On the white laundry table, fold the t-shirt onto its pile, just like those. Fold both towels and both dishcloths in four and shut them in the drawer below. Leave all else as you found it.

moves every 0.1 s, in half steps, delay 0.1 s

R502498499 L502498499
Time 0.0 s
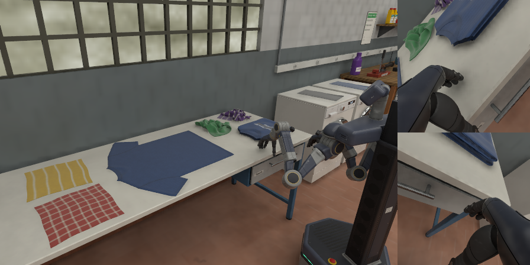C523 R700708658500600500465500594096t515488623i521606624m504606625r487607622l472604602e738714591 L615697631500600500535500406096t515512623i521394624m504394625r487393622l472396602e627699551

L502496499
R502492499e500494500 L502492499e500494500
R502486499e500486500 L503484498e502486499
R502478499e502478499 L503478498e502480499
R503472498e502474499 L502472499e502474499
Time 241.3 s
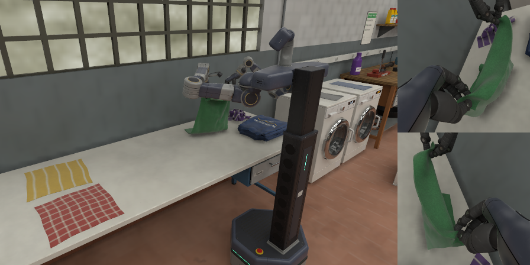C523 R558624717500600500401500516000t515548622i525556626m503555626r488549622l473551610e642623722 L515624683500600501494501400001t518457622i523440625m503442625r487446621l472445609e496583581

hold
hold
hold
hold
hold
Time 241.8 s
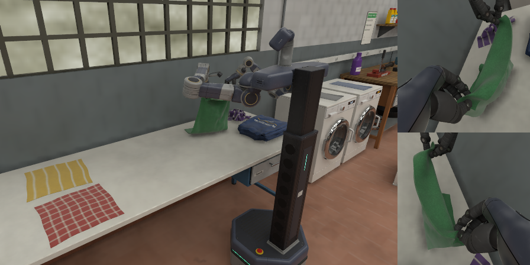C523 R558624717500600500401500516000t515548622i525556626m503555626r488549622l473551610e642623722 L515624683500600501494501400001t518457622i523440625m503442625r487446621l472445609e496583581

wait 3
R501488497 L503486501e498508513
R498474497 L505474501e497514518
R498470497 L505470501e498508515
R500472496 L504472500
R501482497 L504482500
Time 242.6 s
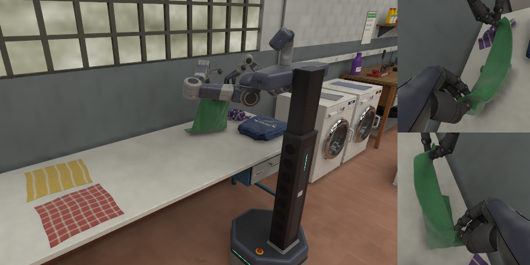C523 R557619717500600500401500516000t515548622i525556626m503555626r488549622l473551610e640620723 L515619683500600501494501400001t518457622i523440625m503442625r487446621l472445609e495585582

hold
hold
hold
R503498498
R503490498e503490501 L503492498e500490504
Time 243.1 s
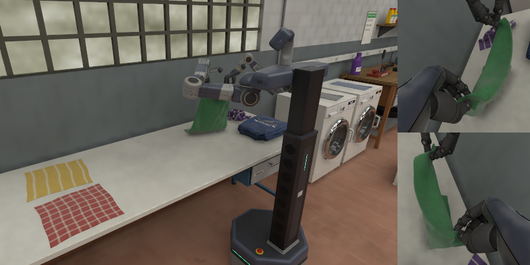C523 R557618717500600500401500516000t515548622i525556626m503555626r488549622l473551610e639619723 L516618683500600501494501400001t518457622i523440625m503442625r487446621l472445609e495584583

R503480498e503480501 L503480498e500478504
R502470499e500470500 L503468498e500470504
R502460499e498462501 L501460497e500464504
R502450499e497456502 L501452497e500458504
R503450498e496456500 L502450499e500458507
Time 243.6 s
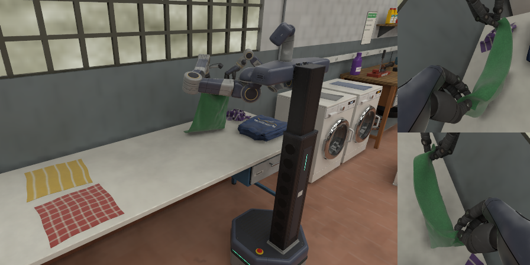C523 R557610717500600500401500516000t515548622i525556626m503555626r488549622l473551610e639612724 L515610683500600501494501400001t518457622i523440625m503442625r487446621l472445609e495577583

R503454498e497456499 L503452498e500458507
R502458499e500458500 L503456498e500458504
R502458499e500460500 L502458499e500460504
R503458498e500460500 L502458499e500460504
R503460498e500462500 L503460498e500460504
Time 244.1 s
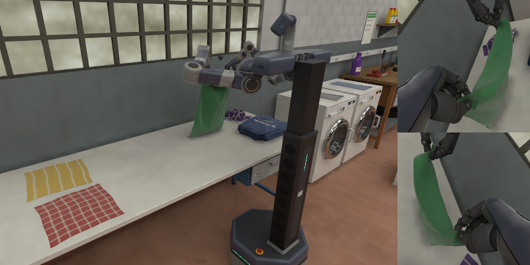C523 R557597717500600500401500516000t515548622i525556626m503555626r488549622l473551610e639600724 L515597683500600501494501400001t518457622i523440625m503442625r487446621l472445609e495565583

R502462499e500464500 L503462498e500462504
R502460499e497462499 L502460499e499464505
R502458499e499460498 L502458499e499460505
R503458498e500458500 L503458498e500458504
R503462498e500462500 L503460498e500462504
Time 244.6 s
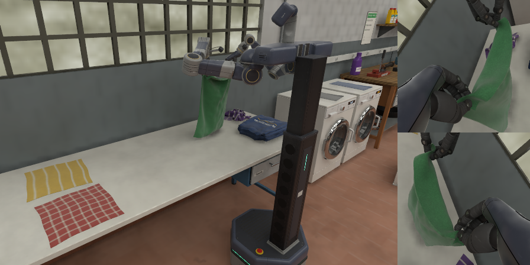C523 R557586717500600500401500516000t515548622i525556626m503555626r488549622l473551610e639589724 L515586683500600501494501400001t518457622i523441625m503442625r487447621l472445609e495554583

R503462498e500464500 L503462498e499464505
R502458499e499460498 L502458499e499462505
R502456499e500456500 L502456499e500458504
R503456498e500458500 L502456499e500458504
R503458498e500460500 L503458498e500460504
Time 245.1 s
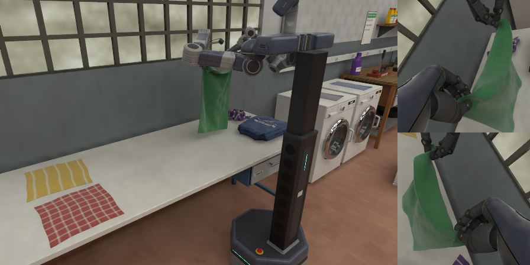C523 R557575717500600500401500516000t515548622i525556626m503555626r488549622l473551610e639578724 L515575683500600501494501400001t518457622i523441625m503442625r487447621l472445609e495543583

R502462499e499464498 L503462498e500462504
R502470499e502468496 L503470498e499464503
R502480496e503478498 L501480497e499474503
R503490498 L501490497e499492503
hold
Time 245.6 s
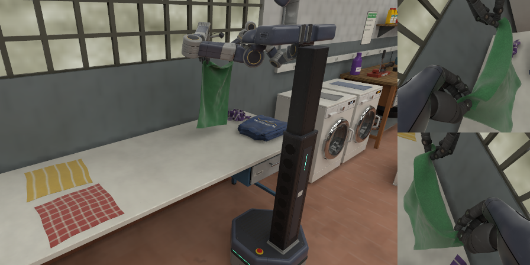C523 R557567717500600500401500516000t515548622i525556626m503555626r488549622l473551610e640568723 L515567683500600500494501400001t518457622i523441625m503442625r487447621l472445609e495533583

hold
hold
hold
hold
L503498498
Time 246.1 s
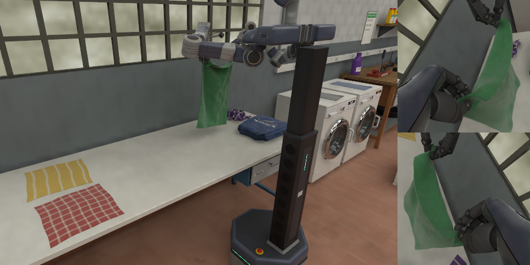C523 R557567717500600500401500516000t515548622i525556626m503555626r488549622l473551610e640568723 L515567683500600501494501400001t518457622i523441625m503442625r487447621l472445609e495533583

hold
hold
hold
hold
hold
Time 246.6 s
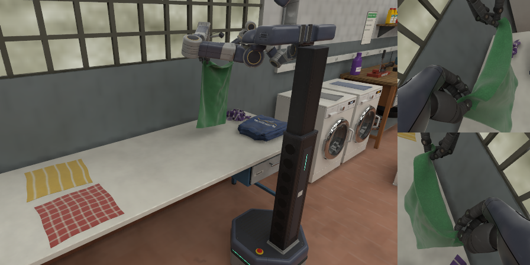C523 R557567717500600500401500516000t515548622i525556626m503555626r488549622l473551610e640568723 L515567683500600501494501400001t518457622i523441625m503442625r487447621l472445609e495533583

hold
hold
hold
hold
hold
hold
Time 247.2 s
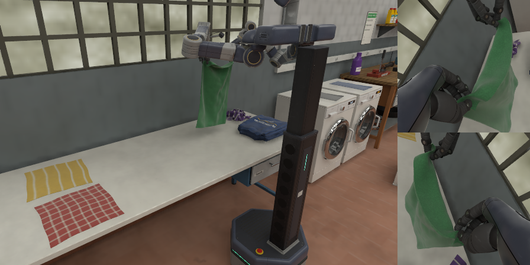C523 R557567717500600500401500516000t515548622i525556626m503555626r488549622l473551610e640568724 L515567683500600501494501400001t518457622i523441625m503442625r487447621l472445609e495533583

hold
hold
hold
hold
hold
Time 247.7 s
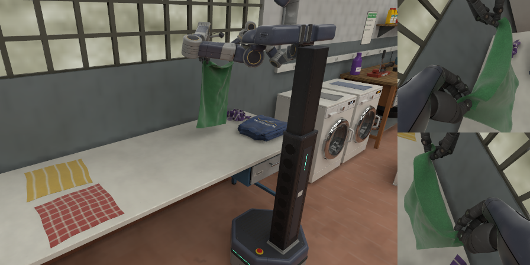C523 R557567717500600500401500516000t515548622i525556626m503555626r488549622l473551610e640568724 L515567683500600501494501400001t518457622i523441625m503442625r487447621l472445609e495533583

hold
hold
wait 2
L503498498e497524514
Le494544518
Le496536516
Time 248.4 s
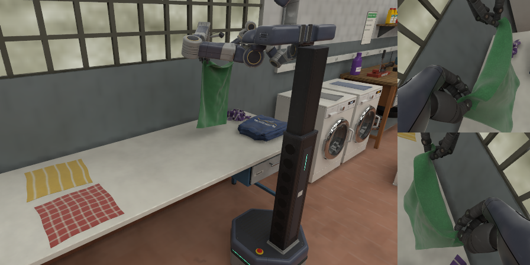C523 R558567717500600500401500516000t515548622i525556626m503555626r488549622l473551610e640568724 L515567683500600501494501400001t518457622i523441625m503442625r487447621l472445609e495535584

hold
hold
hold
hold
B499502500
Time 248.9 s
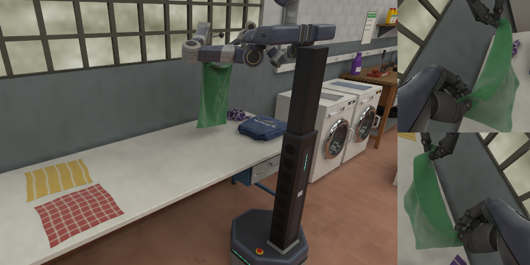C523 R557567717500600500401500516000t515548622i525556626m503555626r488549622l473551610e640568723 L516567683500600501494501400001t518457622i523441625m503442625r487447621l472445609e495540585

B497507500
B495515500
L498498492500498500500 B492522500
B489529501
B486535501
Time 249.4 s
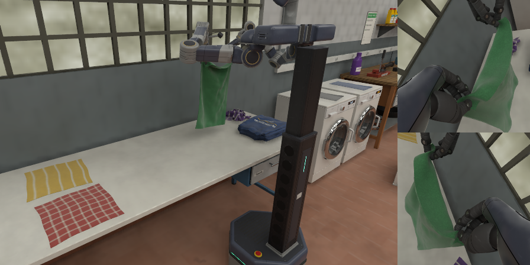C523 R554567711500600499401500516000t515548622i525556626m503555626r488549622l473551610e636568718 L512567678500600500495500400001t518457622i523441625m503442625r487447621l472445609e491540580

B484541501
B482547500
B481551500
B479555501
B478558501
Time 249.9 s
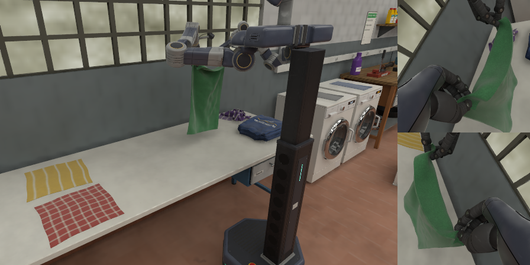C523 R540567687500600500401500516000t515548622i525556626m503555626r488549622l473551610e623568696 L498567653500600500495500400001t518457622i523441625m503442625r487447621l472445609e479540557

B477561501
B476562501
B476563501
B476563500
B476562500
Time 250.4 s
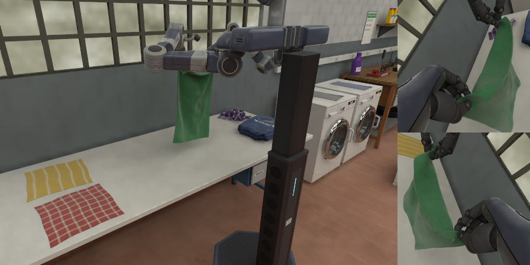C523 R521567654500600500401500516000t515548622i525556626m503555626r488549622l473551610e605568665 L479567621500600500495500400001t518457622i523441625m503442625r487447621l472445609e460540526

B477560501
B478557501
B479554501
B481550501
B483545501
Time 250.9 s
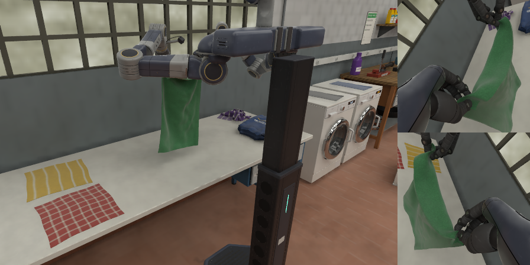C523 R503567624500600500401500515000t515548622i525556626m503555626r488549622l473551610e587568635 L461567590500600500495500400001t518457622i523441625m503442625r487447621l472445609e443540495

B485540500
B487534500
B490527500
B493520500
B495513500
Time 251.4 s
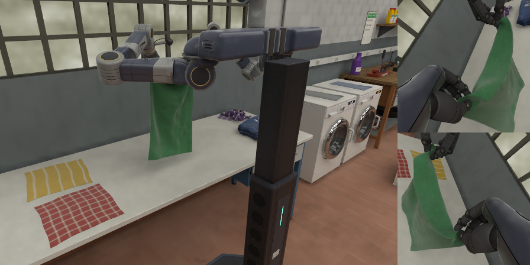C523 R492567606500600500401500515000t515548622i525556626m503555626r488549622l473551610e576568615 L451567572500600501496501400001t518457622i523441625m503442625r487447621l472445609e432540476

hold
R505500501
hold
hold
hold
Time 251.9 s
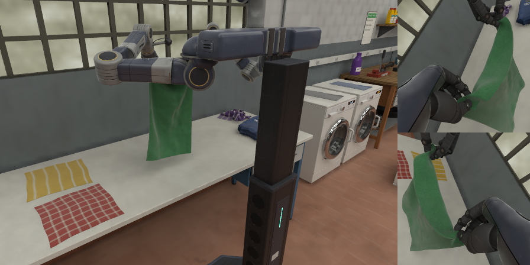C523 R492567605500600500401500515000t515548622i525556626m503555626r488549622l473551610e574568612 L450567572500600500496500400001t518457622i523441625m503442625r487447621l472445609e430540473

L500498493
hold
hold
hold
hold
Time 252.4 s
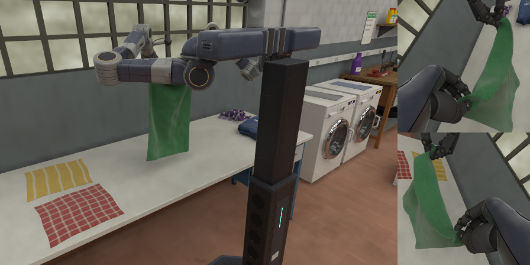C523 R492567604500600500401500515000t515548622i525556626m503555626r488549622l473551610e574568612 L450567571500600500496500400001t518457622i523441625m503442625r487447621l472445609e430540473

hold
hold
hold
hold
hold
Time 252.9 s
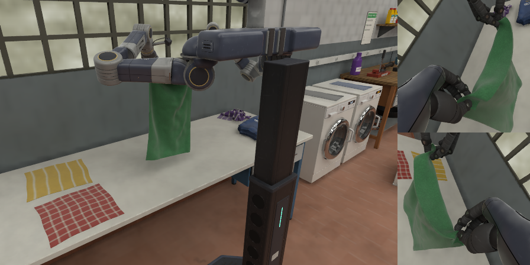C523 R492567605500600500401500515000t515548622i525556626m503555626r488549622l473551610e574568612 L450567571500600500496500400001t518457622i523441625m503442625r487447621l472445609e430540473

hold
hold
hold
hold
hold
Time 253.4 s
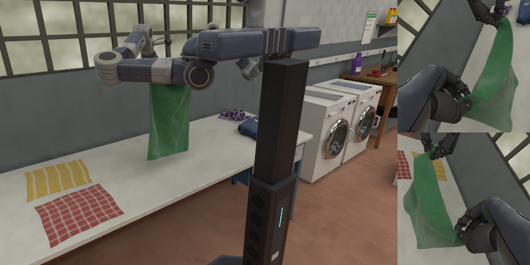C523 R492567605500600500401500515000t515548622i525556626m503555626r488549622l473551610e574568612 L450567571500600500496500400001t518457622i523441625m503442625r487447621l472445609e430540473

hold
hold
hold
hold
hold
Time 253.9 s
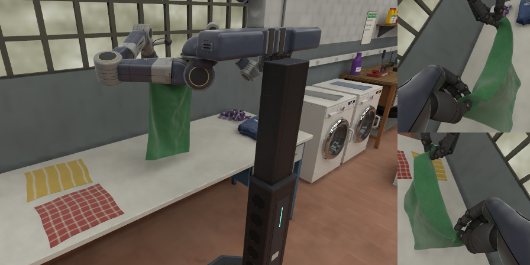C523 R492567605500600500401500515000t515548622i525556626m503555626r488549622l473551610e574568612 L450567571500600500496500400001t518457622i523441625m503442625r487447621l472445609e430540473

hold
hold
hold
hold
hold
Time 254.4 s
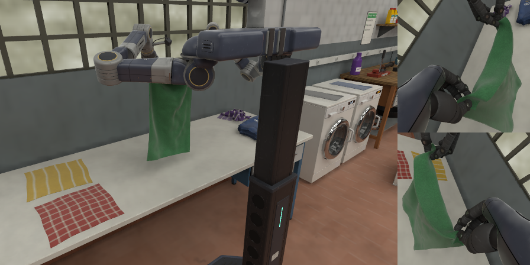C523 R492567605500600500401500515000t515548622i525556626m503555626r488549622l473551610e574568612 L450567571500600500496500400001t518457622i523441625m503442625r487447621l472445609e430540473

hold
hold
hold
hold
hold
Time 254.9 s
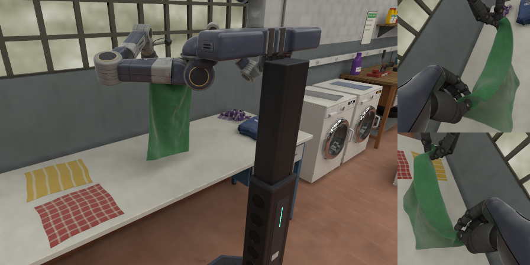C523 R492567605500600500401500515000t515548622i525556626m503555626r488549622l473551610e574568612 L450567571500600500496500400001t518457622i523441625m503442625r487447621l472445609e430540473

hold
hold
hold
hold
hold
R517504482 L517504485
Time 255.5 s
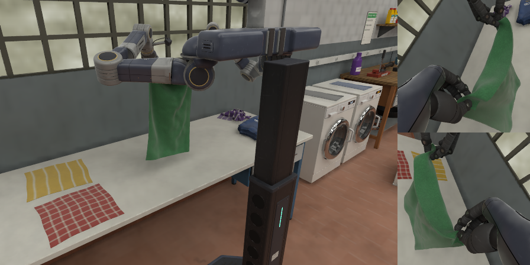C523 R492567605500600500401500515000t515548622i525556626m503555626r488549622l473551610e574568612 L450567571500600500496500400001t518457622i523441625m503442625r487447621l472445609e430540473

R531510470 L531510470
R538510465 L536510464
R538510465 L538508465
R538510465 L536510466e503498477
R536512466 L534512468
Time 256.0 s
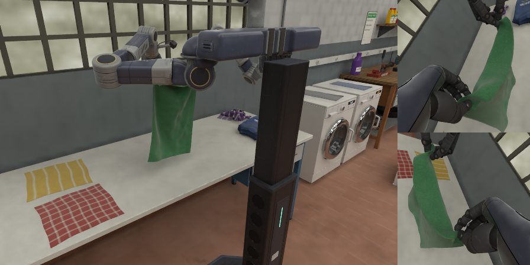C523 R499570598500600500401500515000t515548622i525556626m503555626r488549622l473551610e578572611 L457570564500600501496501400001t518457622i523441625m503442625r487447621l472445609e430541467

R534512468e529504501 L534512468
R534510468e536492506 L536510466500502500500
R536510466500502500500e532496502 L536510466
R535510465e532496502 L536510466
R535510465e533492504 L536510466
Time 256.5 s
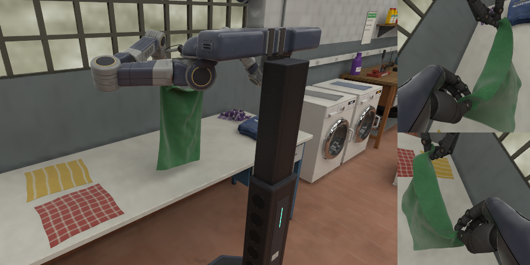C523 R508573589500600500401500516000t515548622i525556626m503555626r488549622l473551610e585574611 L466573555500600501495501400001t518457622i523441625m503442625r487447621l472445609e432542461

R536510466e529496501 L536510466
R534510468e532494502 L534512468
R532512469e533488501 L532512469
R523514477e525498499 L523514477
R514516484 L514516484
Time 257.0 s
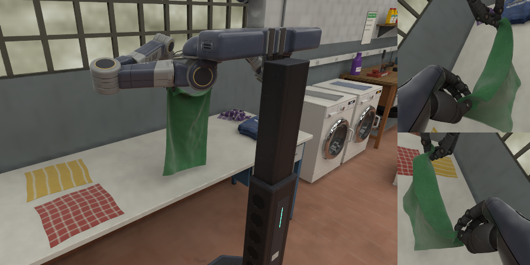C523 R517576580500600500401500516000t515548622i525556626m503555626r488549622l473551610e595572612 L475576547500600501495501400001t518457622i523441625m503442625r487447621l472445609e433543455

R510518489 L510516489497502499500
R508518490 L508518490
R508518490 L508518490
R508516490 L506516491
R502512499 L502514499
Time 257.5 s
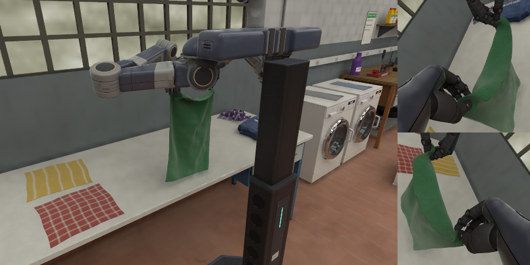C523 R519582577500600500401500516000t515548622i525556626m503555626r488549622l473551610e598576610 L478581544500600500494500400001t518457622i523441625m503442625r487447621l472445609e433545453

R495510510 L494510509
R490510515 L489508513
R489510516 L489508516
R488508514 L489508516
R489508513 L489508513
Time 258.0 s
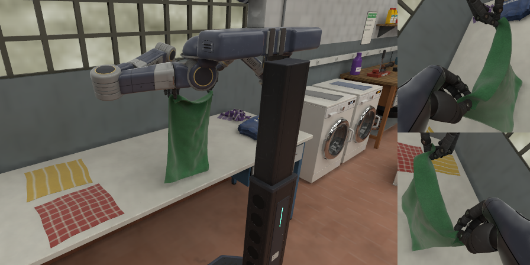C523 R517585580500600500401500516000t515548622i525556626m503555626r488549622l473551610e599578608 L476585546500600499494499400001t518457622i523441625m503442625r487447621l472445609e433548455

R491508512 L490508511501500502500
R489508513 L489508513
R486514520 L485514518
R482518525 L482518525e496506512
R479520527 L479520527
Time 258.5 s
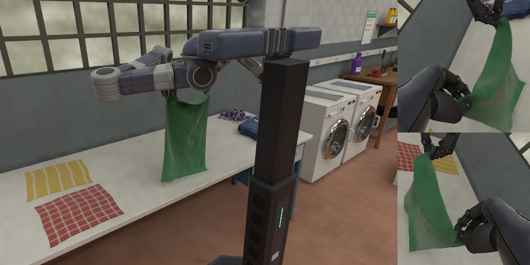C523 R514588584500600500401500516000t515548622i525556626m503555626r488549622l473551610e599580607 L472588551500600500494500400001t518457622i523441625m503442625r487447621l472445609e432550457

R480520524 L480518524
R489512513 L489510513
L499502503
hold
hold
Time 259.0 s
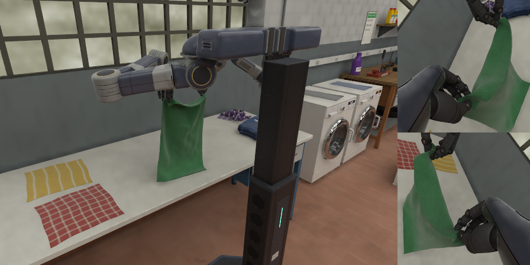C523 R509592590500600500401500516000t515548622i525556626m503555626r488549622l473551610e599582606 L467592556500600500494500400001t518457622i523441625m503442625r487447621l472445609e432552460

hold
hold
R491508512e499498505 L491508512
R481518523e498500504 L481518523
R479520527 L479520527
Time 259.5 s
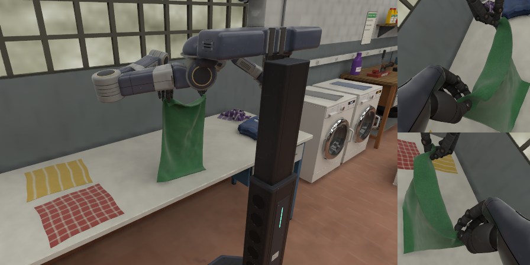C523 R509593591500600500401500516000t515548622i525556626m503555626r488549622l473551610e599582606 L467593557500600500494500400001t518457622i523441625m503442625r487447621l472445609e432552461

R479520527 L479520527
R480520524 L481520526
R480520524 L482520525e498506520
R481524526 L479524527e498506520
R480528529 L477528528
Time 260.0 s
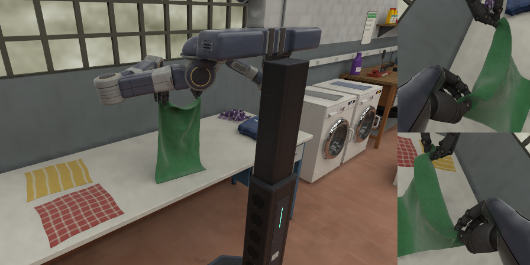C523 R502599598500600500401500516000t515548622i525556626m503555626r488549622l473551610e597583606 L460599565500600500494500400001t518457622i523441625m503442625r487447621l472445609e431555466

R478530530 L477530528
R477532528 L477530528
R477532528 L477530528
R479530527 L479530527
R479530527 L479530527
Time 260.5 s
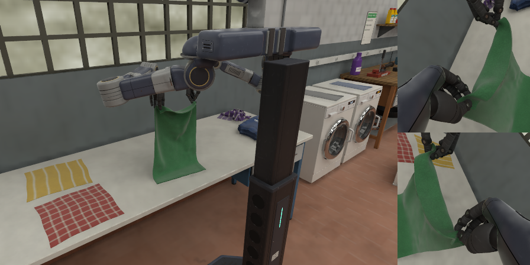C523 R495608607500600500401500516000t515548622i525556626m503555626r488549622l473551610e594585605 L454607573500600499494499400001t518457622i523441625m503442625r487447621l472445609e432560472

R479530527 L480530529e502512527
R477530528 L477530528e502510527
R477530528 L477530528e504514526
R480530529 L479530527e505516527
R479530527 L479530527e506514529
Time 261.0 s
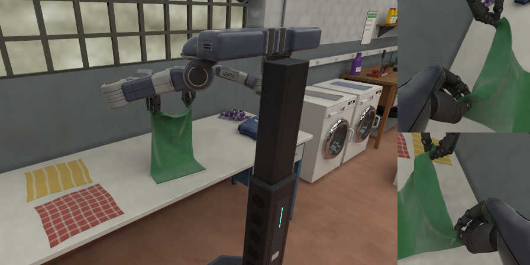C523 R489616615500600500401500516000t515548622i525556626m503555626r488549622l473551610e589587604 L447616582500600499494499400001t518457622i523441625m503442625r487447621l472445609e433564479

R477530528 L477530528e507514531
R477530528 L477530528e508516533
R478532530 L477532528e510516531
R478534530 L478532530e511516533
R477534528 L480534529e513518537
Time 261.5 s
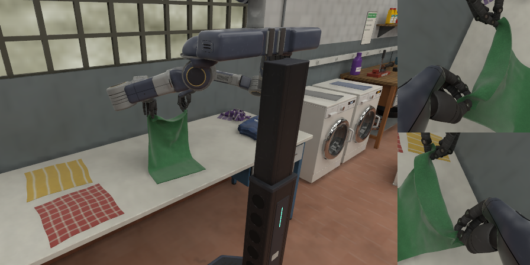C523 R482626624500600499401500516000t515548622i525556626m503555626r488549622l473551610e583586604 L440626590500600499494499400001t518457622i523441625m503442625r487447621l472445609e434568486

R477534528 L477536528e515518536
R480534529 L475536529e517516539
R480536529 L477534528e518516541
R477536528 L478534530e521516546
R477536528 L478536530e524516546
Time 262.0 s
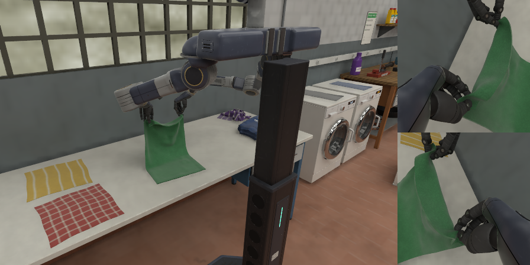C523 R475636632500600500401500516000t515548622i525556626m503555626r488549622l473551610e575586604 L433636599500600499494499400001t518457622i523441625m503442625r487447621l472445609e438572496

R477534528 L477534528e527514549
R477534528 L477534528e531512554
R477534528 L477536528e538510559
R481532526 L481532526e542508561
R488518514 L489518513e529502543
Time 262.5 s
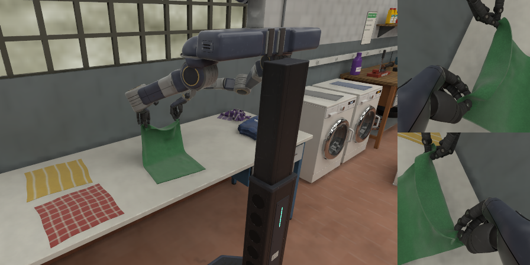C523 R468647641500600499401500516000t515548622i525556626m503555626r488549622l473551610e562583602 L426646607500600499494499400001t518457622i523441625m503442625r487447621l472445609e446576510

hold
L502496496
hold
hold
R503498498
